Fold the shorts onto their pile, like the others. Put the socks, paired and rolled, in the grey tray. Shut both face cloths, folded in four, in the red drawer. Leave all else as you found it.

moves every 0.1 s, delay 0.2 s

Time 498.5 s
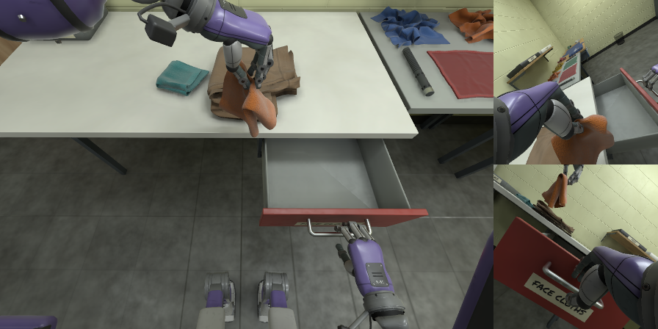C562 R561630266501584554501446584032t515524624i521570625m504570625r488570621e617555204 L506563330514599505404515475003t514467625i522449626m509449626r487453621e408518294 E500562

R516482495498500501500 L521514483499507507500e525495513
R520481496498500501500 L521514483499506507500e525496512
R521481496498501500500 L521515483499506507500
R521481496498501499500 L521515483499507507500
R521482496498500499500 L521516482499507507500
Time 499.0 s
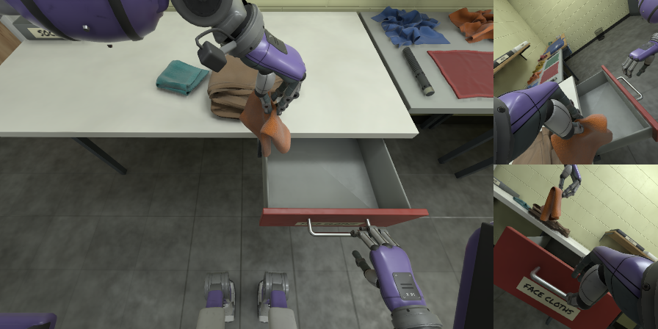C562 R567620262500586551501449586032t515524624i521570625m504570625r488570621e624542213 L517571320501600501401501488003t514468625i522449626m508449626r487453621e421515301 E500562

R521482496498500500500 L521514482499507507500
R520483496498500500500 L520513483499506507500
R512489498 L512508490499504504500
R504496499 L504503497
L500500499500500500500
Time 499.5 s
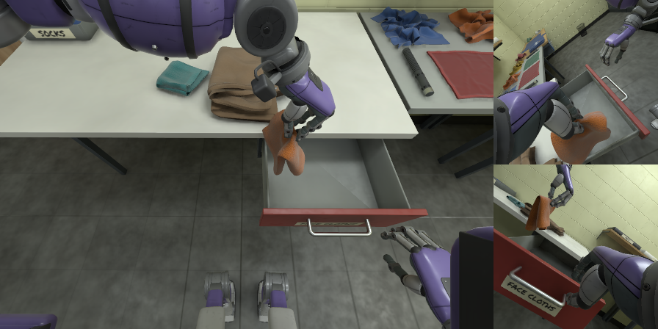C562 R578610259500588547501453588032t515524624i521570625m504570625r488570621e627528235 L528580311487599500401487500003t515468625i522449626m508449625r487453621e437516306 E500562

hold
hold
hold
B500498500
B500492500
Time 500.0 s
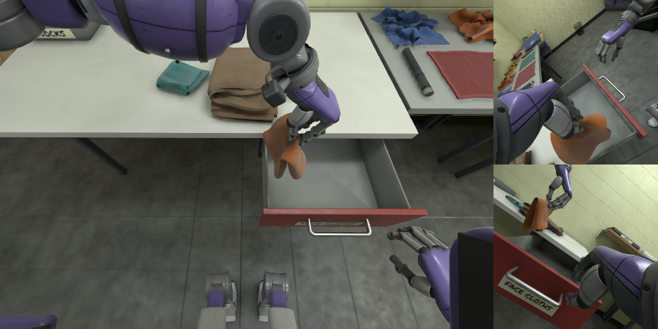C562 R579609259501588547501453588032t515524624i521570625m504570625r488570621e627527236 L529580310486599500401486501003t515468625i522449626m508449625r487453621e439516307 E500562

B500485500
B500478499
B500473499
B500469499
B500466500
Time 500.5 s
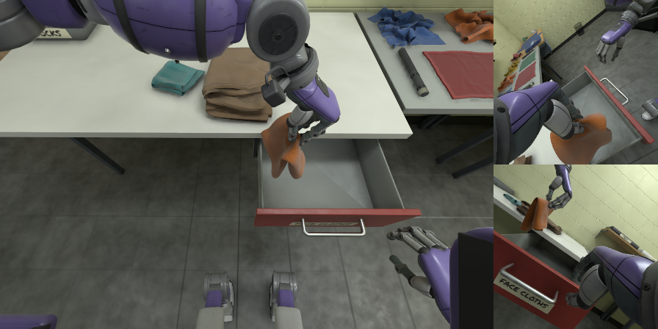C562 R579609259501588547501453588032t515524624i521570625m504570625r488570621e627527236 L529580310486599500401486501003t515468625i522449626m508449625r487453621e439516307 E500562

B500465500
B500467499
B500470499
B500473499
B500478500
